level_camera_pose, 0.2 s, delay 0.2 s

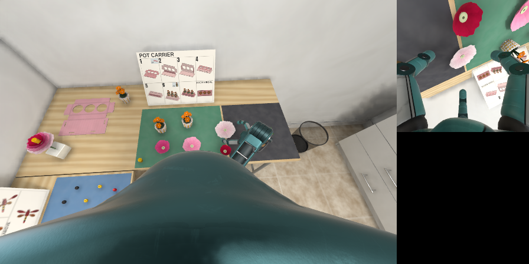R 188 686 328, -31 78 55, -65 -59 47, 120, tips 0 -68 153, 59 34 152, -59 34 153. Base. Camera 778, 0 89 45, 100 0 0
R547672332469578555435441547120t500500500i500500500m500500500 B500500500

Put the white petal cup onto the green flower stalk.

R539675347482594528412472539120i501500500
